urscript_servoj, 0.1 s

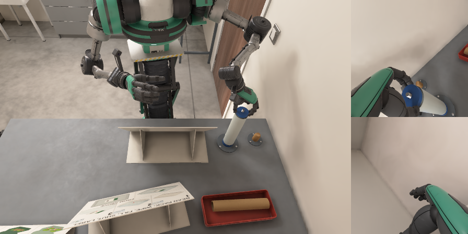R joints -3 26 -9 131 -123 12 -131, 449 -79 489, 36 93 11, 84 -38 39, 96, tips 15 -12 123, 21 106 124, 4 106 125, -13 107 122, -28 104 102. L joints 75 51 -81 103 46 -107 114, 493 285 285, 0 1 -100, -38 -93 -1, 45, tips 15 -17 125, 24 -77 126, 6 -78 126, -10 -43 56, -22 -42 51. Torso joints 454. Base. Camera 954 -177 987, -57 19 -80, 26 96 4
servoj([-0.0520, 0.4532, -0.1646, 2.2819, -2.1490, 0.2040, -2.2796]) # right
rq_move(0) # right
set_thumb([0.015, -0.012, 0.123]) # right
set_index([0.021, 0.106, 0.124]) # right
set_middle([0.004, 0.106, 0.125]) # right
set_ring([-0.013, 0.107, 0.122]) # right
set_little([-0.028, 0.104, 0.102]) # right
servoj([1.3016, 0.8865, -1.4122, 1.7918, 0.8078, -1.8605, 1.9942]) # left
rq_move(135) # left
set_thumb([0.015, -0.017, 0.125]) # left
set_index([0.024, -0.077, 0.126]) # left
set_middle([0.006, -0.078, 0.126]) # left
set_ring([-0.010, -0.043, 0.056]) # left
set_little([-0.022, -0.042, 0.051]) # left
set_torso([0.454])
set_base([0.000, 0.000, 0.0000])

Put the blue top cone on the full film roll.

servoj([-0.0518, 0.4551, -0.1642, 2.2813, -2.1473, 0.2028, -2.2794]) # right
servoj([1.3022, 0.8852, -1.4125, 1.7938, 0.8073, -1.8630, 1.9955]) # left
rq_move(131) # left
set_index([0.024, -0.078, 0.126]) # left
set_middle([0.006, -0.079, 0.126]) # left
set_ring([-0.011, -0.043, 0.055]) # left
set_little([-0.021, -0.041, 0.052]) # left
set_base([0.000, 0.000, 0.0001])
